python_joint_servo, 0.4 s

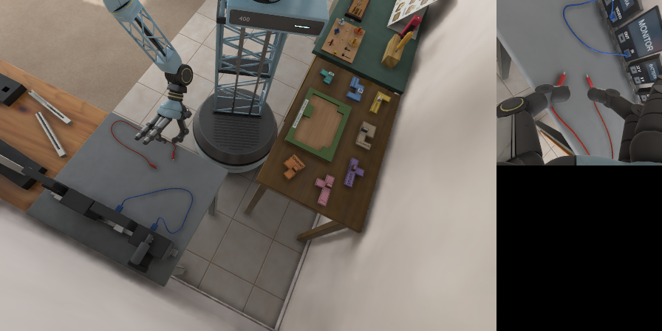R joints 70 76 14 128 -38 -59 9, 493 -320 74, 79 -12 -60, 36 -71 61, 26, tips 0 -26 158, 30 123 159, 0 23 160, -30 123 159. Torso joints 748. Base. Camera 988 -112 1113, -37 11 -92, -3 99 13
arm.servo_j([1.220, 1.325, 0.237, 2.236, -0.656, -1.038, 0.158])
arm.gripper.move(0.026)
arm.move_thumb(0.000, -0.026, 0.158)
arm.move_index(0.030, 0.123, 0.159)
arm.move_middle(0.000, 0.023, 0.160)
arm.move_ring(-0.030, 0.123, 0.159)
torso.move(0.748)
base.move(0.000, 0.000, 0.000)

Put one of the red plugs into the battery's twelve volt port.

arm.servo_j([1.323, 1.366, 0.303, 2.241, -0.670, -0.967, 0.374])
arm.move_thumb(0.000, -0.026, 0.157)
arm.move_index(0.030, 0.125, 0.157)
arm.move_ring(-0.030, 0.125, 0.157)
